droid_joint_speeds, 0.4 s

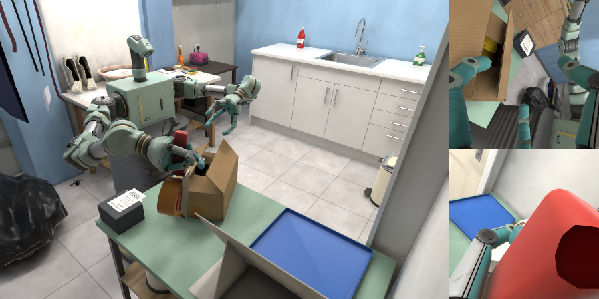R joints 83 45 -46 67 96 -53 87, 771 -333 1119, 89 40 -21, 42 -90 8, 21, tips 0 0 136, -14 -11 93, 32 -19 84. L joints 88 31 -62 87 -77 77 -61, 522 -17 1057, -8 -89 -46, -4 -45 89, 99, tips 0 58 147, 50 -29 146, -50 -29 147. Torso joints 219. Base. Camera 1230 -787 1544, -56 66 -50, 76 65 1

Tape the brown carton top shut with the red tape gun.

[-0.17, 0.06, 0.02, 0.22, -0.17, 0.23, 0.30, 0.96, 0.000, -0.003, 0.003, 0.000, 0.000, 0.000, 0.000, 0.000, 0.000, -0.11, -0.26, -0.08, -0.24, -0.08, -0.13, -0.10, 0.38, 0.000, -0.014, 0.000, -0.011, 0.006, 0.000, 0.008, 0.006, 0.000, 0.000, 0.000, 0.000, 0.000]
